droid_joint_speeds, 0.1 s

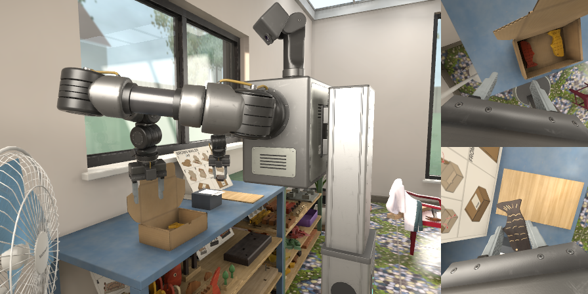R joints 100 42 -122 81 -71 -8 14, 597 -472 133, 14 -30 -94, -90 -43 0, 47. L joints 100 35 -102 123 -72 -4 -33, 473 184 192, 14 -14 -98, -51 -86 5, 69. Torso joints 771. Base. Camera -222 871 447, 52 -85 -10, -86 -52 -1

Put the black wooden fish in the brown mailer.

[0.05, -0.17, 0.15, 0.74, -0.11, -0.21, 0.08, 0.70, -0.01, 0.01, 0.00, -0.01, 0.01, 0.00, -0.03, 0.37, 0.000, 0.000, 0.000, 0.00]
